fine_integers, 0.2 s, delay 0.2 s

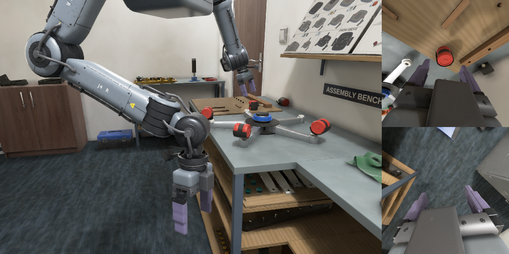R 172 -295 -12, 4 -11 -99, -21 -97 10, 94. L 121 713 113, 30 7 -95, 39 90 19, 76. Base. Camera 360 -740 363, -37 88 -30, 92 38 -3
17182,-29471,-1158,30159,-3118,741,9400,12149,71342,11302,6154,27830,2015,7573,0,0,0

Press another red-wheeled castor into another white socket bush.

17133,-29471,-1179,30154,-3116,729,9400,10775,72106,10265,1741,26212,-426,7573,-3,-7,-1
